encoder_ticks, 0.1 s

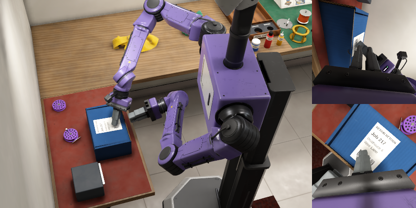R joints 94 50 60 114 65 42 -4, 488 -123 109, 23 42 -88, 88 -47 1, 0. L joints 44 -6 78 91 -89 148 131, 414 -118 139, 95 19 -26, 26 5 97, 14. Torso joints 834. Base. Camera 428 930 1429, -7 -65 -75, -100 8 3
3119,2612,2726,3343,2782,2529,2004,0,2545,1980,2937,3079,1041,3728,3544,14,834,0,0,2048

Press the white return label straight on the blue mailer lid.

3151,2637,2727,3366,2812,2555,1974,0,2524,2024,2960,3141,987,3742,3495,14,833,0,0,2048
